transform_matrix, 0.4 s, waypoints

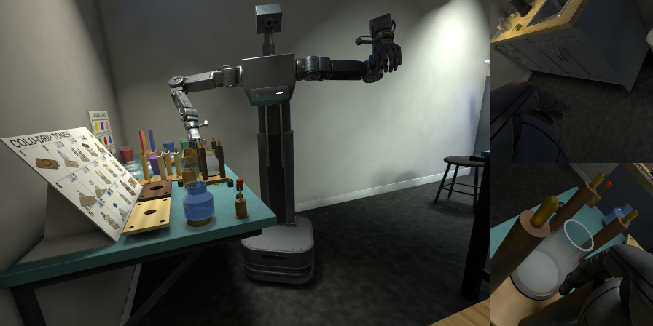R 362 -310 849, 1 1 -100, 83 56 1, 27, tips 12 18 105, 21 57 106, 5 59 105, -9 35 48, -18 35 43. L 354 445 1129, 0 0 -100, -100 0 0, 81, tips 13 10 103, 18 -89 104, 3 -90 105, -11 -90 102, -24 -88 86. Base. Camera 1310 140 1032, -94 -23 -24, -22 97 -7
right matrix: -0.558 0.830 0.008 0.362 0.830 0.558 0.008 -0.310 0.003 0.011 -1.000 0.849; gripper: 0.027; thumb: 0.012 0.018 0.105; index: 0.021 0.057 0.106; middle: 0.005 0.059 0.105; ring: -0.009 0.035 0.048; little: -0.018 0.035 0.043
left matrix: -0.001 -1.000 -0.002 0.354 -1.000 0.001 -0.002 0.445 0.002 0.002 -1.000 1.129; gripper: 0.081; thumb: 0.013 0.010 0.103; index: 0.018 -0.089 0.104; middle: 0.003 -0.090 0.105; ring: -0.011 -0.090 0.102; little: -0.024 -0.088 0.086
base: 0.000 0.000 0.000

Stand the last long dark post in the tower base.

right matrix: -0.558 0.830 0.009 0.362 0.830 0.558 0.009 -0.310 0.003 0.012 -1.000 0.849; gripper: 0.074; thumb: 0.012 -0.005 0.105; index: 0.020 0.083 0.106; middle: 0.005 0.082 0.105; ring: -0.008 0.034 0.055; little: -0.018 0.033 0.048
left matrix: -0.001 -1.000 -0.002 0.354 -1.000 0.001 -0.001 0.445 0.001 0.002 -1.000 1.129
